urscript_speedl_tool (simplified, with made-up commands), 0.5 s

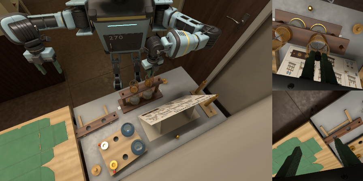R -439 505 422, 2 98 -17, 100 0 10, 70. L 89 599 477, 0 100 -1, 90 1 44, 13. Base. Camera 1604, 0 86 52, 100 0 0

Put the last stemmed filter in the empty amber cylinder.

right: speedl(in_tool([0.000, 0.000, 0.000, 0.00, 0.00, 0.00]), a=5)
right: rq_move(93)
left: speedl(in_tool([0.001, -0.001, 0.000, 0.00, 0.00, 0.00]), a=5)
left: rq_move(182)
set_base([0.000, 0.000, 0.000])
